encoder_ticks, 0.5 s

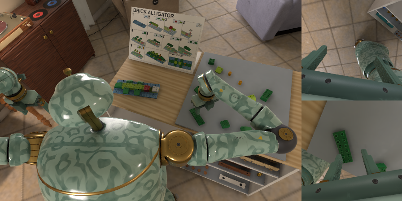R joints 121 89 -92 136 -124 115 -16, 410 -363 66, 2 0 -100, 42 -91 1, 44. L joints 55 127 -9 140 162 -101 65, 335 354 196, 0 0 -100, 0 -100 0, 110. Torso joints 104. Base. Camera -71 -228 857, 56 12 -82, 5 -99 -11
3422,3063,997,3594,635,3351,1868,44,2671,3488,1946,3636,3891,900,2787,110,104,0,0,2048

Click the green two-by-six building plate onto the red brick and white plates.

3423,3063,997,3594,635,3352,1868,44,2673,3488,1944,3636,3891,899,2786,110,104,-6,18,2048
